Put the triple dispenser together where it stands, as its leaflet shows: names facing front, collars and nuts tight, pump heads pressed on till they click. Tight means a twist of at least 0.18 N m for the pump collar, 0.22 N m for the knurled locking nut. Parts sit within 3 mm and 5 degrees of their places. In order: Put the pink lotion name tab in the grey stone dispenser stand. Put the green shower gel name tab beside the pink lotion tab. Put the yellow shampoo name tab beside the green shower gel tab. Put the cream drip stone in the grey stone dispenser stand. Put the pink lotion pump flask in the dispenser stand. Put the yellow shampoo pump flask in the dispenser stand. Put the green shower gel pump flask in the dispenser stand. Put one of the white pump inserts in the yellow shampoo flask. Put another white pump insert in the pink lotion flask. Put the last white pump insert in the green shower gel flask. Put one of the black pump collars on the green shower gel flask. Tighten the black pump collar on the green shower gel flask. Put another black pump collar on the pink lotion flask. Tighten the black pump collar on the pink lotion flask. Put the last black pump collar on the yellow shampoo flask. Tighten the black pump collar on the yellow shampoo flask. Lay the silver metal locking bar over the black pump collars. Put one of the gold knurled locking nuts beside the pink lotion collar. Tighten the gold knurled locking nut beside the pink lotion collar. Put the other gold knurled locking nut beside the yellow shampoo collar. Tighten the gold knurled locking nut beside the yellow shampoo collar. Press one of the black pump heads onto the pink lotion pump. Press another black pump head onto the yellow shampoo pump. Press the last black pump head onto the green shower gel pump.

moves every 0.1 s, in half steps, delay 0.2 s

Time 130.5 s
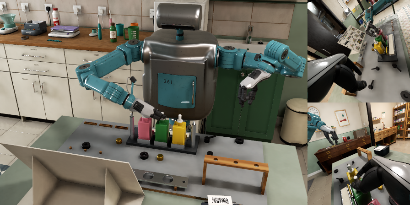C528 R509667539569558543551502414006t515532624i516561625m507545563e422646598 L590646524500600501586500551011t515472624i515435626m506457574e655631580

R500454500m500500504e500472498
R500464500m500500503e500480498
R500476500m500500502e500488498
Rm500500502
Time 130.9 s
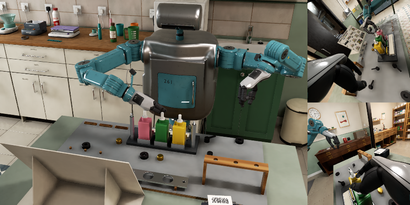C528 R509657539569558543551502414010t515529624i515565626m507543569e422641598 L590646524500600501586500551011t515472624i515435626m506457574e655631580

R500496500m500500502
Rm500500502
Rm500500502
hold
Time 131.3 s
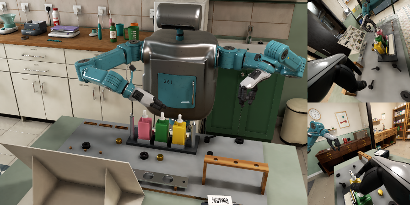C528 R509655539569558543551502414010t515529624i515565626m507543572e422640598 L591646524500600501586500551011t515472624i515435626m506457574e655631580

Rt500495501i500506501m499500505
Rt499483502i499520502m498505523
Rt500469501i505531501m498524543
Rt500466498i508531498m500555544
Rt500475496i506520496m501552526
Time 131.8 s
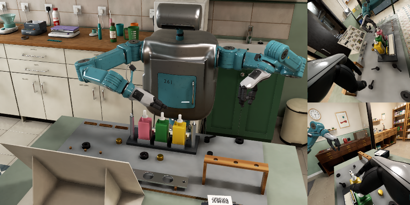C528 R509655539569558543551502414028t515518626i515579628m505544589e422640598 L590646524500600501586500551011t515472624i515435626m506457574e655631580

Ri504510497m501538507
Ri502504499m501517500
hold
hold
